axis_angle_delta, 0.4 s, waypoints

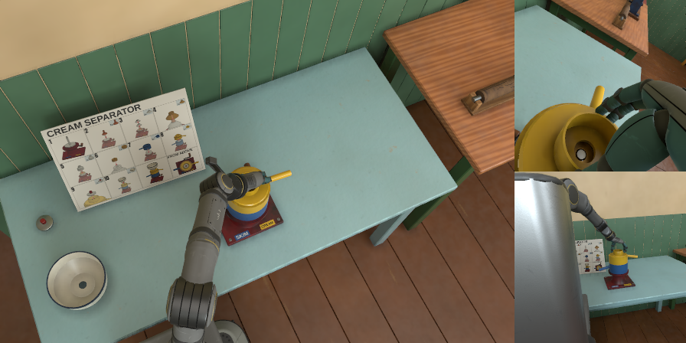R 428 -328 954, 28 -4 -96, -13 -99 0, 69, tips 13 -3 104, 18 78 105, 3 78 106. Base. Camera -70 -46 2266, 36 -22 -91, -42 -91 5

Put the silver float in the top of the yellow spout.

position: 0.0 -0.1 1.1; gripper: 7.0; thumb: 0.0 0.0 0.0; index: -0.1 0.3 0.0; middle: 0.0 0.3 0.0
base: 0.0 0.0 0.0
